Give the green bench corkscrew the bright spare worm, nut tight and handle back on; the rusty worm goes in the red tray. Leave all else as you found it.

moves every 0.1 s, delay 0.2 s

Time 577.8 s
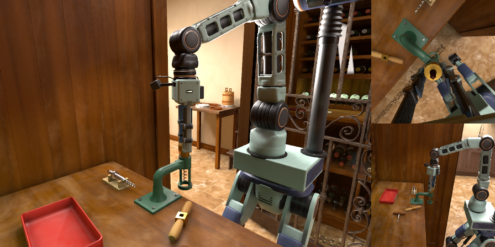C513 R499548403500600500468500595038e570447446

R500499499500500500500
R500497500
R500487500
R500476500
R502467498500501500500
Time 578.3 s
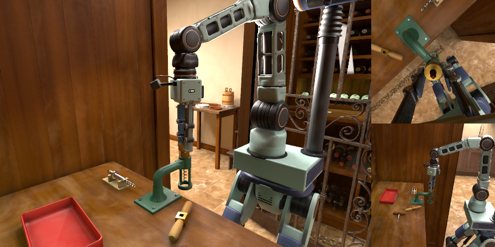C513 R499544403500600500466500594038e570447446

R503466493500504500500
R507482480500510500500
R512499467500515499500
R515509460500517499500
R515510460500518500500
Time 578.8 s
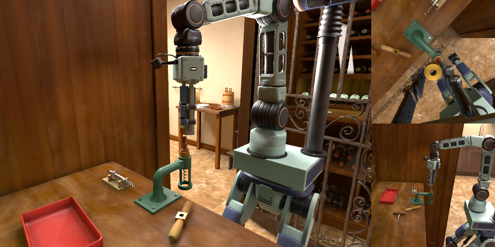C513 R502535395500600500479500598038e571446446

R514513463499518500500
R513516464499518500500
R512520466499518500500
R512523467499519500500
R511525470499518500500
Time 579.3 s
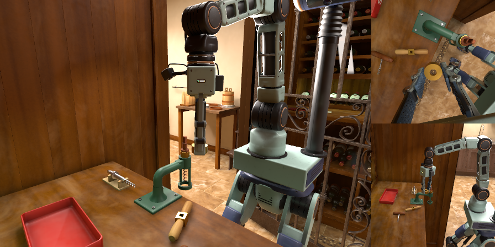C513 R510544373500600501516499599038e566448437

R511528471499518500500
R510530473499518500500
R509530475499517500500
R508529477499516500500
R508526479500515500500
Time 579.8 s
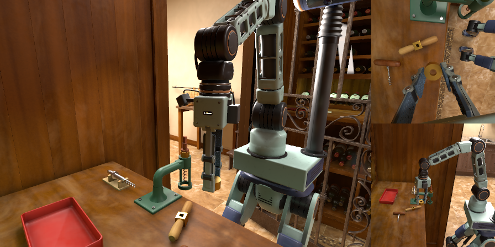C513 R515558360500600500544500590038e560452425

R506525484500512500500
R505526488499509500500
R502523493499505500500
R501519497
R500515499
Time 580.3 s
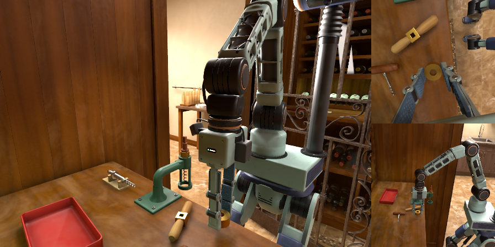C513 R518573351500600500561500579038e557456415

R500510501
R500505501
hold
hold
R500501500500500500511
